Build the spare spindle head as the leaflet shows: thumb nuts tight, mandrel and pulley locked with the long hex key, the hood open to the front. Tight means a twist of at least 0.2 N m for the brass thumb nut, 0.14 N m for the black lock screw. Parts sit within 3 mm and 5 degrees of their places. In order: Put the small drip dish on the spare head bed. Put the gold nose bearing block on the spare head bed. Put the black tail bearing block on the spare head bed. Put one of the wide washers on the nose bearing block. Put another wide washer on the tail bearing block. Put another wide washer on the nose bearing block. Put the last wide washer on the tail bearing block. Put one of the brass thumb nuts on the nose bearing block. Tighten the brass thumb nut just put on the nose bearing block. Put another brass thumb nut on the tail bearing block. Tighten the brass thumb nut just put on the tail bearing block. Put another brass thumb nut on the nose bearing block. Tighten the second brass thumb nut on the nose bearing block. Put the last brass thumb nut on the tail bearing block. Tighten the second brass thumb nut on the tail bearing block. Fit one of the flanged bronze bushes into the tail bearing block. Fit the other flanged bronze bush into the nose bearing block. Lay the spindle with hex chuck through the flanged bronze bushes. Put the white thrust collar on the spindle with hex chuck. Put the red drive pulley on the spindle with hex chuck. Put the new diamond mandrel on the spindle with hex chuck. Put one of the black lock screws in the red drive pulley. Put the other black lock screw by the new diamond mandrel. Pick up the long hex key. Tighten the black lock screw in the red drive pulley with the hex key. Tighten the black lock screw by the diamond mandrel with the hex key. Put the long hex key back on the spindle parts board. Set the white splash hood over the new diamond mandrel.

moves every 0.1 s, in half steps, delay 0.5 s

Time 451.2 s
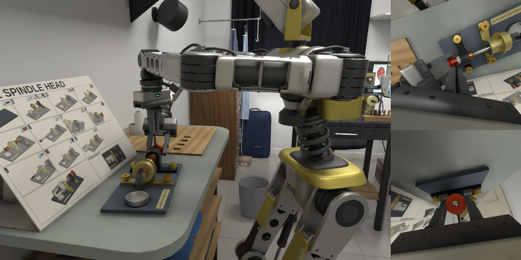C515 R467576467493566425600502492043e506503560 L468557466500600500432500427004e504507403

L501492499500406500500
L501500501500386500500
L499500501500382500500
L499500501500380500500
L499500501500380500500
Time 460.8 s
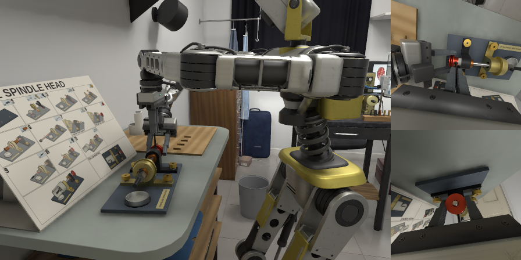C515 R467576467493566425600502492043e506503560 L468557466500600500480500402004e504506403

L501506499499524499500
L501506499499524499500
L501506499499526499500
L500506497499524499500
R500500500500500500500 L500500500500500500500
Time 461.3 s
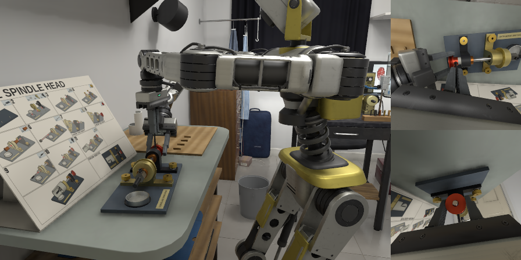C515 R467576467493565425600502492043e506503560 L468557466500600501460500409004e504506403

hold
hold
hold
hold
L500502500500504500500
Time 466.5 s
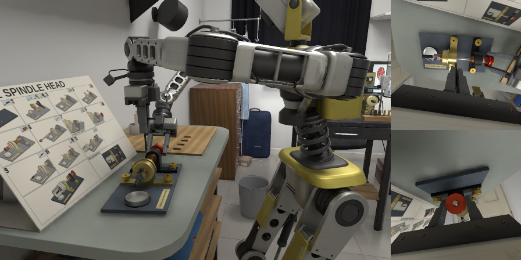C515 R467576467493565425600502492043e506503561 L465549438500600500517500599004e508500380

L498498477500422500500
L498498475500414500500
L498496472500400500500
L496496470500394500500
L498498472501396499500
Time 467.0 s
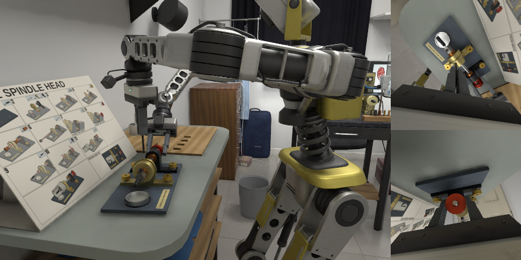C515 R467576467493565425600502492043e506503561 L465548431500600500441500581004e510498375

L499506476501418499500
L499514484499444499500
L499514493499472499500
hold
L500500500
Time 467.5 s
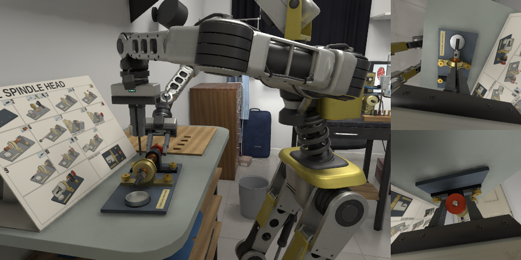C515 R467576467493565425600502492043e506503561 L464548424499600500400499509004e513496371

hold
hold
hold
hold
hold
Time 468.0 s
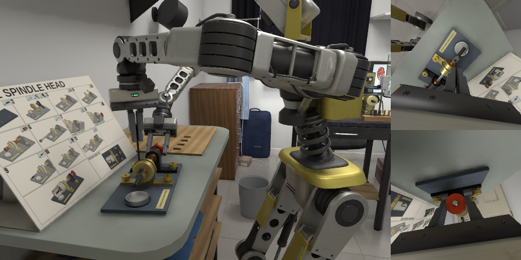C515 R467576467493565425600502492043e506503561 L464550420501600500406501465004e514496369

hold
L503514500
L503526500
L503528500
L503520500
L500514500
L500510500
L500508500
L500508500500506500500
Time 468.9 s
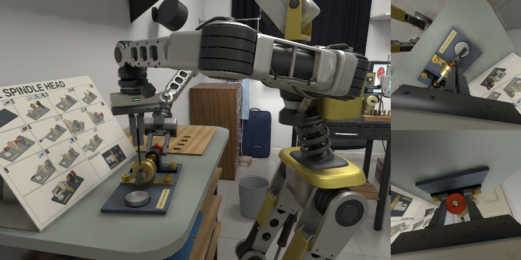C515 R467576467493565425600502492043e506503560 L464553421501600500406500465004e513497368

L499508499500546500500
L499508499500592500500
L499508499500614500500
L500506500500620500500
L500502500500620500500
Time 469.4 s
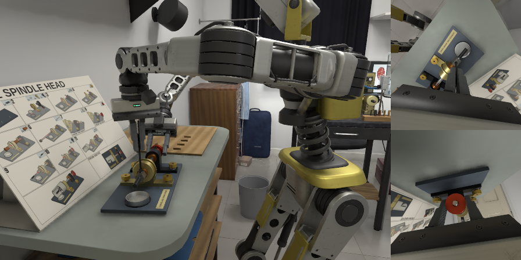C515 R467576467492565425600502492043e506503560 L464556421500600500406500466004e513499368

L500502500500618500500
L500502500500618500500e500500500
L500502500500620500500
L500502500500618500500
L499502501500618500500
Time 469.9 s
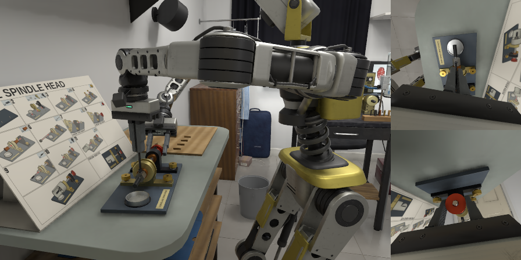C515 R467576467493565425600502492043e506503560 L464556421500600500413500550004e513501368

L499502501500618500500
L499502501500620500500
L500502503500620500500
L500502503500618500500
L500502503501618499500
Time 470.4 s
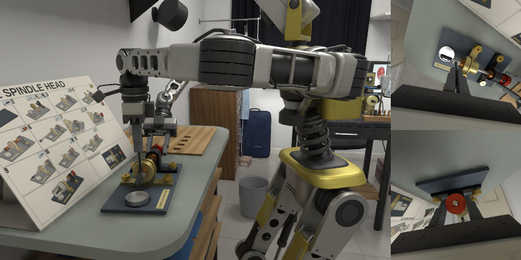C515 R467576467493565425600502492043e506503561 L464557421499600500503500600004e513502368

L499502501501618499500
L499502501501618499500
L500502503500620500500e501498499
L501502501500620500500
L501502501500618500500
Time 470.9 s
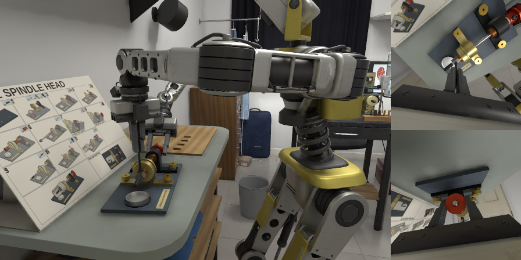C515 R467576467493565425600502492043e506503561 L464557421499600500590501544004e513504368

L500502500501618499500
L500502500501620499500
L500500500501620499500
L500500500500618500500
L501500499500618500500
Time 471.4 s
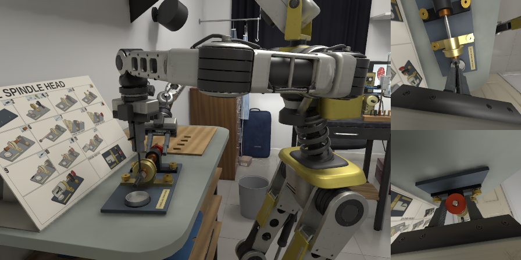C515 R467576467493565425600502492043e506503560 L464557421500600500586500450004e513504368

L501500499500610500500
L501500499500570500500
L500500500499526499500
hold
hold
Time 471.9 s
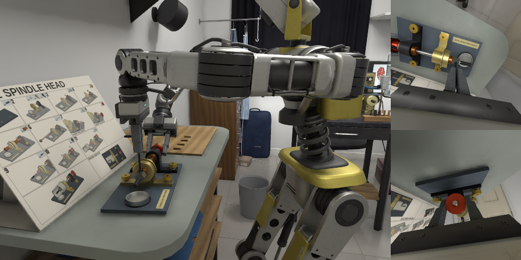C515 R467576467493565425600502492043e506503560 L464557421500600500485500401004e513506368

L501492499500496500500
L501484499500482500500
L500484500500444500500
L500494503500404500500
L500500503500386500500e500490503
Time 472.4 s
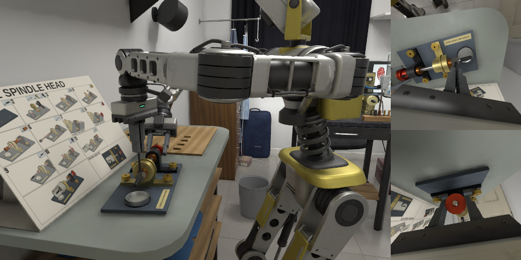C515 R467576467493565425600502492043e506503560 L464557421500600500446500416004e513506368

L500500500500382500500
L500500500500382500500
L500500500500380500500
L499500501500380500500
L499500501501382501500
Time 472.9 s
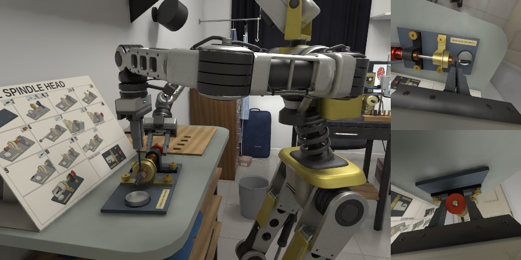C515 R467576467493565425600502492043e506503560 L464554421500600500493500400004e513505368

L499500501500382500500
L499500499500380500500
L500500500500380500500
L499500499500380500500
L499500499500382500500
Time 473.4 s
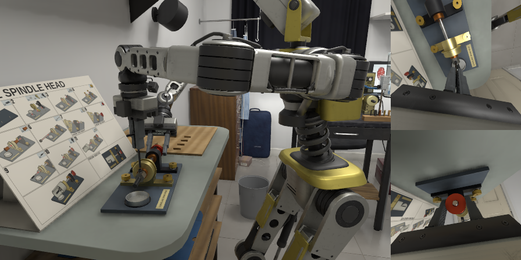C515 R467576467493565425600502492043e506503561 L464554421500600500585500447004e513503368

L500500500500382500500e501488499
L500500500500380500500
L500500500500380500500
L500502500500382500500
L501500499499382499500
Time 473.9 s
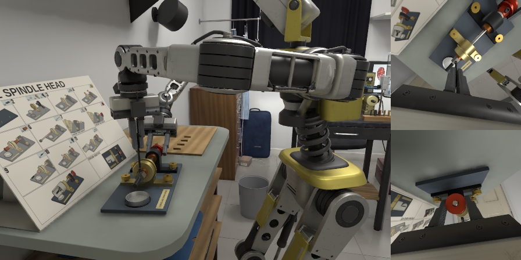C515 R467576467493565425600502492043e506503561 L463555421500600501586500551004e513503368

L501498499499380499500
L499498499500380500500
L499500499500380500500
L501500499500380500500e503486500
L501500499500382500500
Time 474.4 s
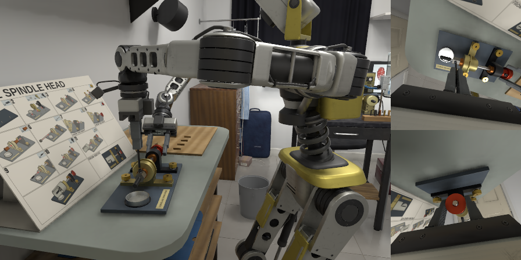C515 R467576467493565425600502492043e506503560 L463555421500600500494500600004e513501368

L501500501500390500500
L500506500500430500500
L500510500500472500500
L500512500
L500510500500508500500
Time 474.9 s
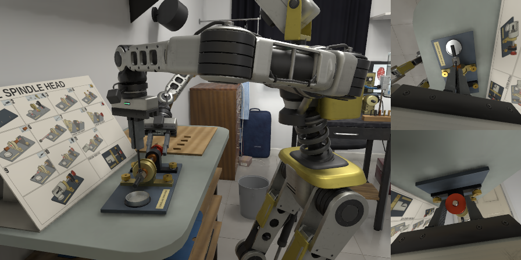C515 R467576467493565425600502492043e506503560 L464555421500600500408500540004e513499368

L500506500500550500500
L500502500500594500500
L500502500500616500500
L500502500500618500500
L499502501500620500500
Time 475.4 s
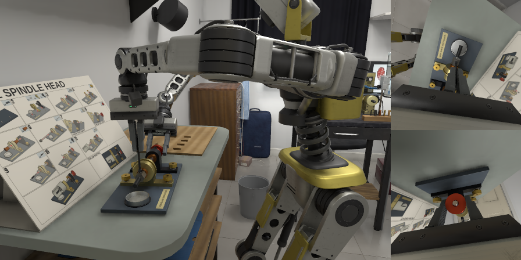C515 R467576467493565425600502492043e506503560 L464556421500600500400500499004e513498368

L499502501500620500500
L499502501500620500500
L499502501500620500500
L499502501500620500500e501500499
L499502501501620501500
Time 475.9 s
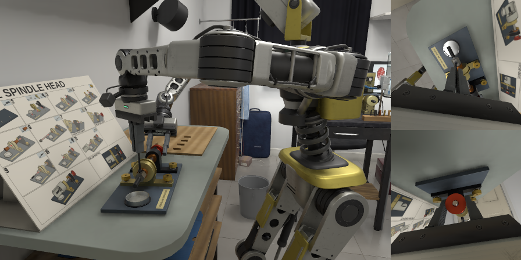C515 R467576467493565425600502492043e506503560 L464557421500600500428500570004e513500368

L500502500501620501500
L501502501500620500500
L500502503500620500500
L500502503501622499500
L501502501501622499500
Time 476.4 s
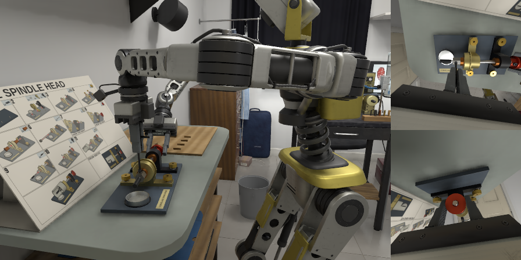C515 R467576467492565425600502492043e506503560 L464557421500600499529500596004e513502368

L501502501501620499500
L501502501501620499500
L501502501501620499500
L501502501500620500500
L501502501501620499500e501498499
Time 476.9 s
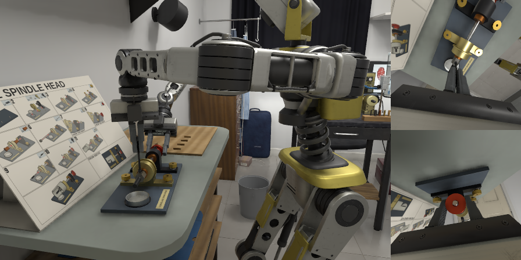C515 R467576467493565425600502492043e506503560 L464557421500600500600500506004e513503368

L501502499501620499500
L501502499501620499500
L501502499500620500500
L500502500499612499500
L500502500499572499500
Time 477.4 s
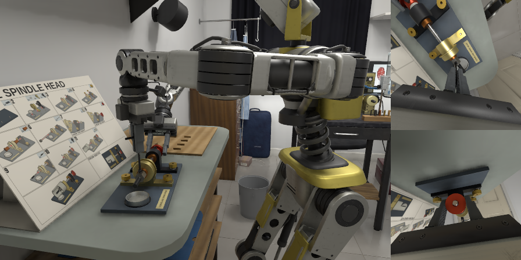C515 R467576467493565425600502492043e506503561 L464557421500600499551500414004e513505368

hold
L501502499500504500500
hold
L500500500
L500492500500494497500
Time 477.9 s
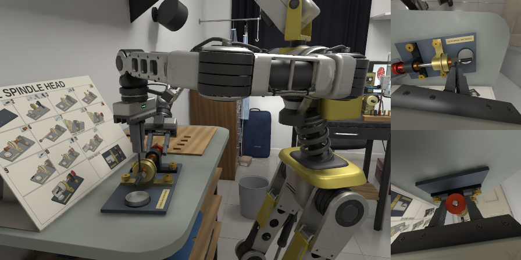C515 R467576467493565425600502492043e506503561 L464557421500600500458500409004e513505368

L500486500501482499500
L500484500500444500500
L500492500499406501500
L499498501500386500500
L500500500500382500500
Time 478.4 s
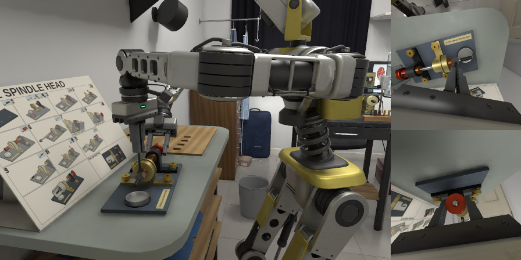C515 R467576467493565425600502492043e506503561 L464557421500600500447500415004e513506368

L500500500500380500500e501492499
L500500503500380500500
L499500501500382500500
L500502500500382500500
L500500500500380500500
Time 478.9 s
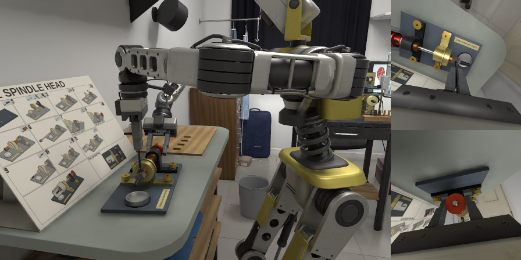C515 R467576467493565425600502492043e506503561 L464555421500600500505500400004e513504368

L500500500500380500500e501488501
L497500500500382500500
L497498500499382501500
L500500500500380500500
L500500500500380500500
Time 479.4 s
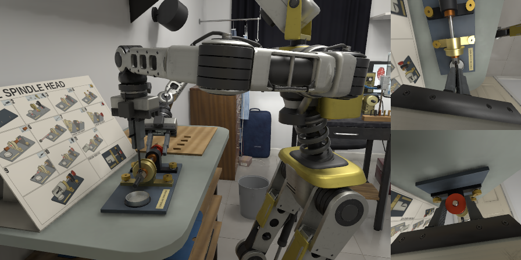C515 R467576467493565425600502492043e506503560 L464555421500600500595500468004e513503368

L499500499500380500500
L499500499499380501500
L501500499500382500500
L501500499500382500500
L500500497500380500500
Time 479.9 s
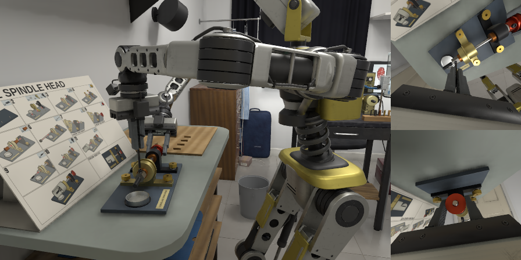C515 R467576467493565425600502492043e506503561 L464555421500600500579500561004e513501368

L500500500500380500500
L500500500500382500500e501486501
L500500500500382500500
L501498499500380500500
L503500500500388500500
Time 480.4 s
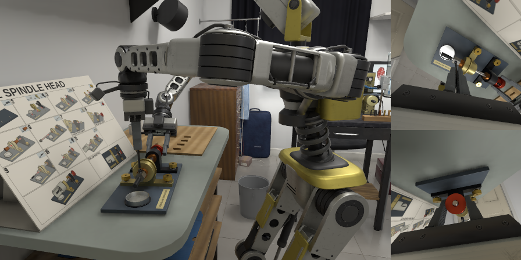C515 R467576467493565425600502492043e506503561 L464555421500600500471500596004e513500368

L500506500500430500500
L500510500500474500500
L500512500
L500510500500506500500
L500506500500544500500
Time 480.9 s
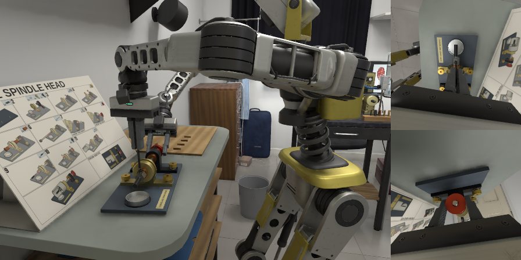C515 R467576467493565425600502492043e506503560 L464555421500600500402500519004e513497368

L500502500500586500500
L499502499500608500500
L499502499500612500500
L499502501500610500500
L499502501500610500500
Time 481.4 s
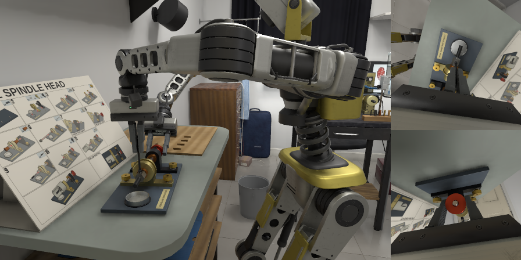C515 R467576467493565425600502492043e506503560 L464557421500600500400500503004e513498368

L499502501500612500500
L499502501500612500500e500502500
L499502501500610500500
L499502501501610501500
L499502501501612501500
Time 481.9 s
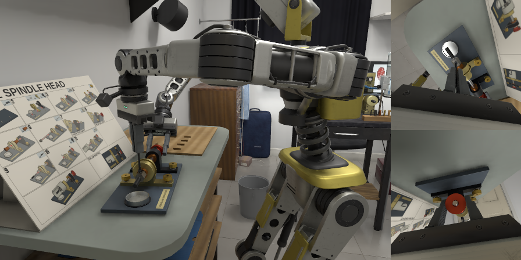C515 R467576467492565425600502492043e506503560 L464557421500600500446500584004e513500368

L500502503501612501500
L500502503500612500500
L500502503500612500500
L501502501501612499500
L501502501503610500500
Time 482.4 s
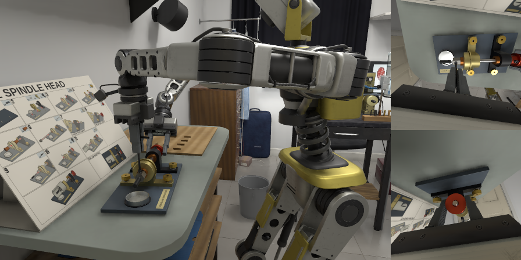C515 R467576467492565425600502492043e506503560 L464557421500600500543500590004e513501368

L501502501503610500500e501502496
L501502501500612500500
L501504501500612500500
L501504501501612499500
L500504500501612499500
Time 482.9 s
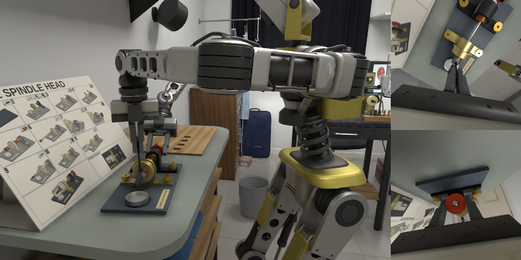C515 R467576467493565425600502492043e506503560 L464557421500600499598500520004e513503368

L500504500501610499500
L500504500500610500500
L500504500500612500500
L500504500500612500500
L500504500499604499500
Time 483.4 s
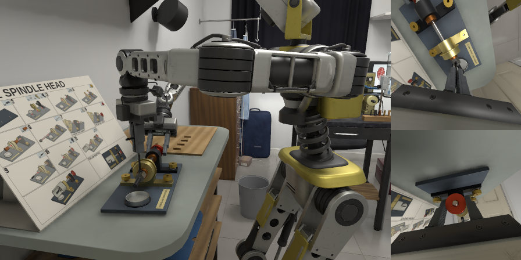C515 R467576467492565425600502492043e506503560 L464557421500600500561500420004e513504368

L500504500499566499500
hold
L501504499501504499500
hold
hold
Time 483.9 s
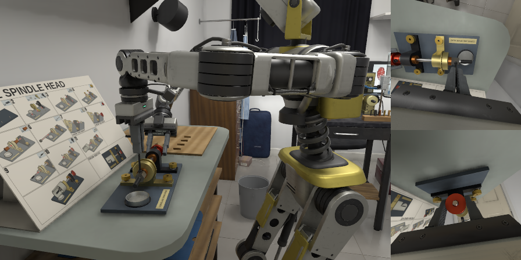C515 R467576467492565425600502492043e506503560 L464557421500600500474500403004e513505368

L500494500500494500500
L500486500500480500500
L500486500500442500500e499484504
L501494501500404500500
L501498501500384500500
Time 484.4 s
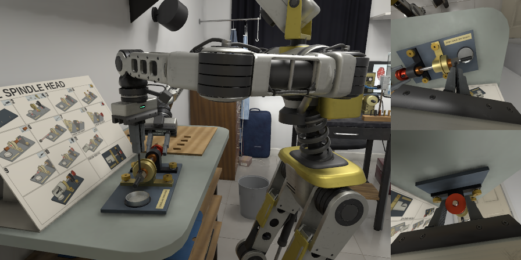C515 R467576467493565425600502492043e506503560 L464557421500600500447500415004e513506368

L500498500500382500500
L499500501500382500500
L499500501500382500500
L499500501500380500500
L500500500500380500500
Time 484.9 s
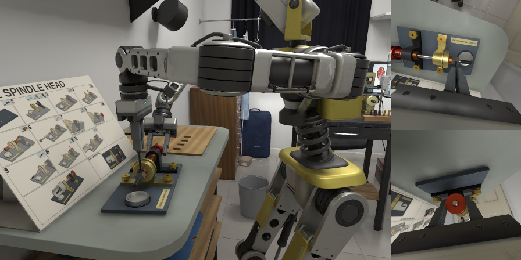C515 R467576467492565425600502492043e506503560 L464555421500600500483500401004e513504368

L500500500500380500500e503492497
L500500500500382500500
L499500499500382500500
L497500500500380500500
L497500500500380500500
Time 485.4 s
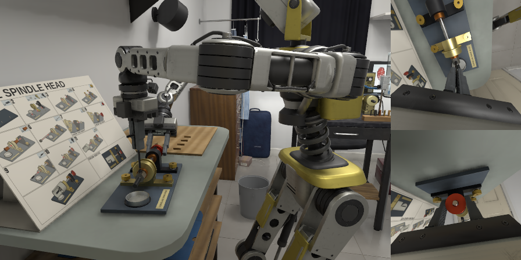C515 R467576467493565425600502492043e506503560 L464555421500600500586500449004e513503368

L500500500500382500500e501488501
L501500499499382501500
L501500499499380501500
L499500499500380500500
L499500499500380500500
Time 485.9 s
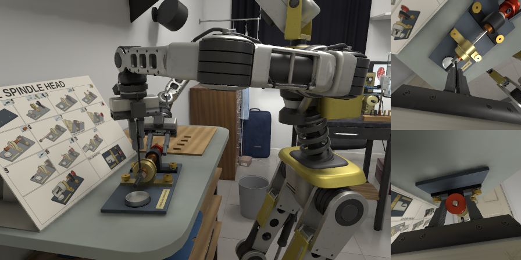C515 R467576467493565425600502492043e506503560 L464555421500600500590500543004e513502368

L500500500500380500500
L501500499500382500500
L501500499500382500500
L501498499500380500500e503486500
L501500501500380500500
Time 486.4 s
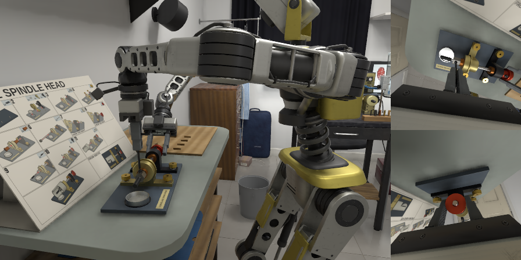C515 R467576467493565425600502492043e506503560 L463555421500600500492500600004e513499368

L501500501500390500500
L500506500500430500500
L500510500500472500500
L500512500
L500510500500508500500
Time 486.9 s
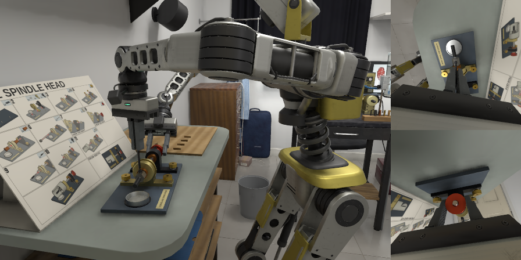C515 R467576467493565425600502492043e506503560 L464555420500600500413500549004e513497368

L500506500500546500500
L500504500500586500500
L499504499500608500500
L499504499500612500500
L497504500500612500500
